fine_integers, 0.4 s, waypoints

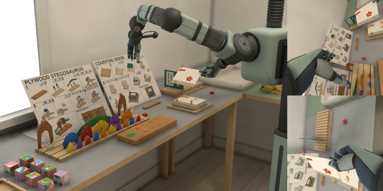R 577 -117 181, 71 68 -19, 22 -47 -85, 0, tips 13 34 104, 21 44 105, 6 44 105, -8 36 47. L 530 372 325, 0 0 -100, -91 41 1, 81, tips 13 10 103, 18 -89 104, 3 -89 105, -11 -90 102. Base. Camera -914 1408 694, 76 -57 -30, -60 -80 0
57740,-11669,18054,-18481,2728,-9450,0,1270,3382,10383,2050,4382,10487,560,4402,10471,-817,3573,4690,53008,37202,32510,17082,-26347,-99,8060,1261,1028,10332,1775,-8899,10427,336,-8949,10526,-1056,-9013,10209,0,0,0

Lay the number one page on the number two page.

51521,-8522,12377,-15728,4638,-7620,0,1383,4890,9779,1840,3667,10197,448,3684,10081,-814,3530,4727,53021,37196,32511,17088,-26354,-120,8060,1259,1028,10332,1776,-8899,10427,336,-8949,10526,-1057,-9013,10209,5,-10,1
